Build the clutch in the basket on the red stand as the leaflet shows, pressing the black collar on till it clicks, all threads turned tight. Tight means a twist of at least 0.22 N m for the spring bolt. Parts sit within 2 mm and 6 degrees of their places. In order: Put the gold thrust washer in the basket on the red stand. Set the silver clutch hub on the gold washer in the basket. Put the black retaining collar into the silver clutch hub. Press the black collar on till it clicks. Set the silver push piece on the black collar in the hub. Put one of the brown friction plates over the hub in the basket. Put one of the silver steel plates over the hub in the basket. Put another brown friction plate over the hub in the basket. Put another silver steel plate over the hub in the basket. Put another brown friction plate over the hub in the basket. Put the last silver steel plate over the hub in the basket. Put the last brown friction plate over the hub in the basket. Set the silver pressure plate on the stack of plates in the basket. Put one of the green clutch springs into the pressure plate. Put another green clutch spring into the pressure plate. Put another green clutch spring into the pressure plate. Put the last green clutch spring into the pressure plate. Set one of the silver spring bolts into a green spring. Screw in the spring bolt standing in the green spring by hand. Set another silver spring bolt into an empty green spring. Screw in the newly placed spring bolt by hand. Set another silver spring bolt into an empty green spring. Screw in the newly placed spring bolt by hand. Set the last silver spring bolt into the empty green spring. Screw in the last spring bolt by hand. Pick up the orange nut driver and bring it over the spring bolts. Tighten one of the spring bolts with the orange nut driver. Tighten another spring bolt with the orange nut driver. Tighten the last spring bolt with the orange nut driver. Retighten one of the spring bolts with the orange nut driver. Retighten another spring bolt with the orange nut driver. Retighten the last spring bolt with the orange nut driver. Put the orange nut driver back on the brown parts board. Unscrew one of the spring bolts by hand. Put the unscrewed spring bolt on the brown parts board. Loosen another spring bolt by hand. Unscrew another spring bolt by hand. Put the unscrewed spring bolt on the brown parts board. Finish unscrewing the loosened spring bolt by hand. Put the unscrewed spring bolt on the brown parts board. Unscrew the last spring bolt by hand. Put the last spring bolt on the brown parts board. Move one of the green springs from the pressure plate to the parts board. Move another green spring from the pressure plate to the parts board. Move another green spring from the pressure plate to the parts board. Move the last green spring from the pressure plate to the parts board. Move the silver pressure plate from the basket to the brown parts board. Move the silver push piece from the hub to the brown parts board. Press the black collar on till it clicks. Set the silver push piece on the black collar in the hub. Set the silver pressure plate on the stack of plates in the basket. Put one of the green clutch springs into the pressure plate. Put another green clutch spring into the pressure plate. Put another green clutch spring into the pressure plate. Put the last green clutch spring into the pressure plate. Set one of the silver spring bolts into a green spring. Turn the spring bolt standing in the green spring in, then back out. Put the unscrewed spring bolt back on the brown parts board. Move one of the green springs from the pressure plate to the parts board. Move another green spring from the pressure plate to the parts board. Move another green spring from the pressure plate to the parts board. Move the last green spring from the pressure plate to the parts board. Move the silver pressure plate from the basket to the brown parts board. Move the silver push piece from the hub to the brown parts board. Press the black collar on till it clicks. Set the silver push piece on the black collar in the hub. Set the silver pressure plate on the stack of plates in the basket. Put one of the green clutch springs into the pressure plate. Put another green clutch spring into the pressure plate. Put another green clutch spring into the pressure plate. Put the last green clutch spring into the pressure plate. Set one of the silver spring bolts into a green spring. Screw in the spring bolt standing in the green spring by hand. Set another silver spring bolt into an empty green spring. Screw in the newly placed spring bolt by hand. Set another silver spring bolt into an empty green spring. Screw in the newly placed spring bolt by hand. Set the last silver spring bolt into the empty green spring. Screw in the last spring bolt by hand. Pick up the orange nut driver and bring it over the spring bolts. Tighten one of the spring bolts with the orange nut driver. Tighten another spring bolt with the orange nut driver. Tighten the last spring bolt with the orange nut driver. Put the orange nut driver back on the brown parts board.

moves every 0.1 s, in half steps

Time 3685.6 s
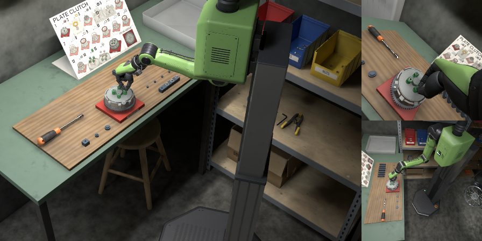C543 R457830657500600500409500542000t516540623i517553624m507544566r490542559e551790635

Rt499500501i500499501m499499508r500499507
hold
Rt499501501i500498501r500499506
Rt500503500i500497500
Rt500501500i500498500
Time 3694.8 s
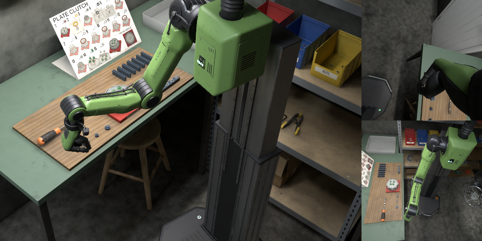C543 R430822557548581534421557476000t514539624i519550625m506544569r490541560e482783593

Ri500502500 B500500574
Rt500503498i500502500 B500500568
Ri500502500 B500500561
Ri500502500 B500500554
R500500502i500502500 B500500547
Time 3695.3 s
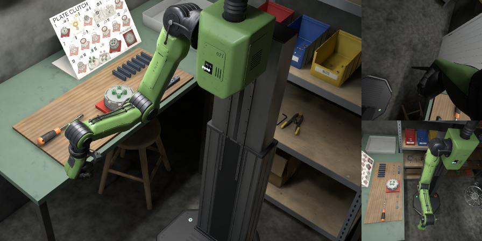C543 R438822529539581543428557459000t514538623i519549625m506544569r490541560e480783576

Ri500502500 B500500539
Ri500502500 B500500530
Ri500502500 B500500521
Ri500502500 B500500512
R500500502i500502500
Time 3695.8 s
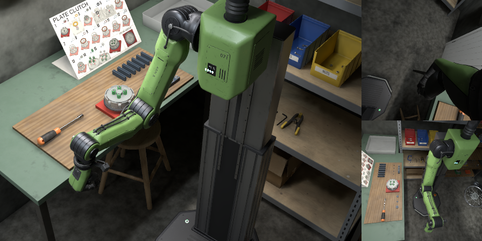C543 R442822520535581547432557454000t514538623i519549625m506544569r490541560e481783568

Ri500502500
Ri500502500
Ri500502500
Ri500502500
Rt501504499i500502500
Ri500502500
Ri500502500
Rt500504499i500502500
Ri500502500
Ri500502500
Ri500502500
Ri500502500
Ri500502500
Ri500502500
Ri500502500
Ri500502500
Ri500502500
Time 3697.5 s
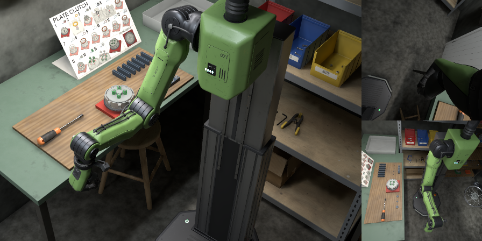C543 R442822520535581547432557454000t514538623i519549625m506544569r490541560e481784569

R498500496498500502500i500502500
R491500488494502504500i500502500
R485502477488502509500i500502500
R476500467481504513500i500502500
R472500460477504517500i500502500
